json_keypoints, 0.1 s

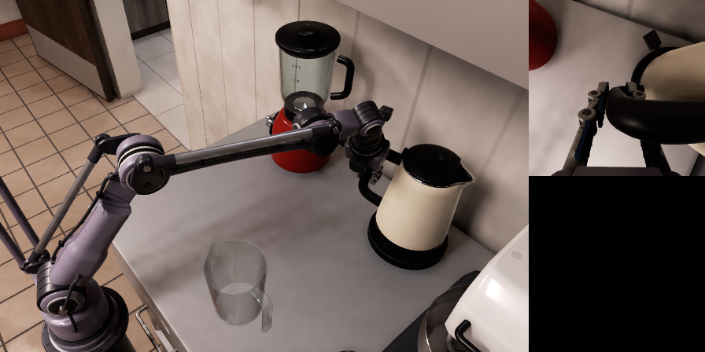R 638 -161 1054, 37 14 -92, 30 -95 -2, 24. Camera 26 -562 1752, 44 55 -71, 78 -63 -1
{"arm": {"points": [593.0, -177.2, 1163.9, 631.0, -139.8, 1054.2, 644.1, -181.6, 1053.3]}}

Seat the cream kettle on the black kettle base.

{"arm": {"points": [595.7, -173.3, 1161.4, 639.7, -151.6, 1051.5, 645.9, -170.6, 1052.0]}}
